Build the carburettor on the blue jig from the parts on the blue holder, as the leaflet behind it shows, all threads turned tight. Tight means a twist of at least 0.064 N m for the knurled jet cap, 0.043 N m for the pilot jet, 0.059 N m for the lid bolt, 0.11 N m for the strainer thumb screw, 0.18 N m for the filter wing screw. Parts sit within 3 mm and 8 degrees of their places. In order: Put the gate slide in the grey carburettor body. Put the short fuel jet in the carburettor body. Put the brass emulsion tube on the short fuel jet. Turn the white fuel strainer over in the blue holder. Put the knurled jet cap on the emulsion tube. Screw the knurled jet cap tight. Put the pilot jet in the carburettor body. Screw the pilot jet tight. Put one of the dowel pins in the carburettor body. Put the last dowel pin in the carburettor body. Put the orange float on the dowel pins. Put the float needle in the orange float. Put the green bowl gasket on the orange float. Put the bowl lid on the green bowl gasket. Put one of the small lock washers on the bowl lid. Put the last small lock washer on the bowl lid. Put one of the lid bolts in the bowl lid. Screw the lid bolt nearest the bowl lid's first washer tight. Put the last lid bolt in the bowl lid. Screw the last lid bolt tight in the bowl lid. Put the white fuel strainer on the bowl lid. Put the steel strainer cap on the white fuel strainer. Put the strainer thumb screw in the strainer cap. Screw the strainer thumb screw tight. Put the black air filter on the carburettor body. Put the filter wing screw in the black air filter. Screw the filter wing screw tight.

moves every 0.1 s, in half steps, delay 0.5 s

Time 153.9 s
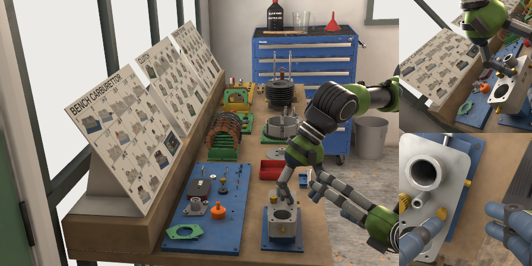C522 R555632474500600499597500524044t500467646i512528647m488528647e643581530 L560610434444494582551576540126t500575645i512426647m488426647e654579425

R474484491i500495500m500495500
R484488488500498500500i500495500m500495500
R487492485500494500500i500495500m500496500
R487496483500490500500t500501500i500499500m500499500
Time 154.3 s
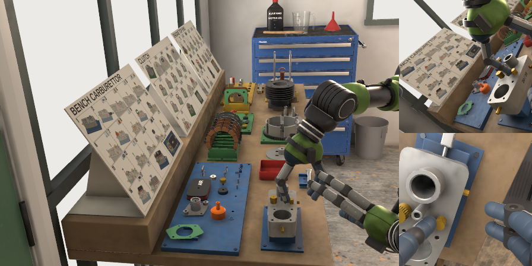C522 R554632478500600500597500523049t500462647i512528647m488528647e644581530 L560610435444494583551576540126t500575645i512426647m488426647e654579425

R489500482500488500500t500509498i500496498m500495498
R492506488t500518496i500490496m500490496
R498510492t500506500i500497500m500499500
R501512498t500509501
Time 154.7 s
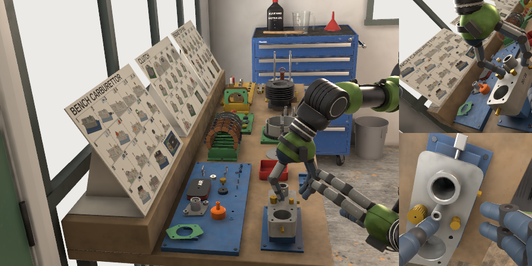C522 R550630477500600500597500523040t500464645i512523647m488521647e639581528 L560610435444494583551576540126t500575645i512426647m488426647e654579426

R502510499t500500501i500501501m500501501
Rt500511497i500492497m500492497
Rt500503501i500501501m500501501
R502500501i500503501
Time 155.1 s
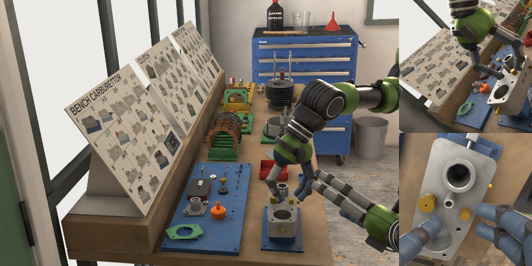C522 R548630474500600500596500528028t500471644i512517645m488516645e637581526 L560610435444494583551576540126t500575645i512426647m488426647e654579425

Rt500500502m500501502
Rt500503501m500497501
Rt500505500m500495500
Rt500505500m500495500
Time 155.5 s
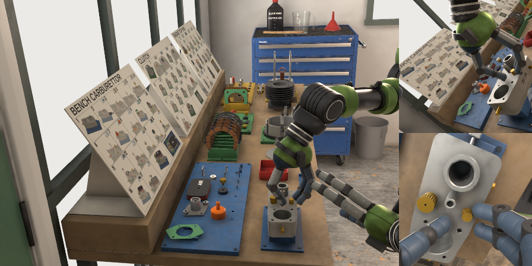C522 R548632473500600500596500529019t500478644i512515645m488514645e637581526 L560610435444494583551576540126t500575645i512426647m488426647e654579425

Rt500505500m500494500
Rt500505500m500495500
Rt500505500m500495500
Rt500505500m500496500
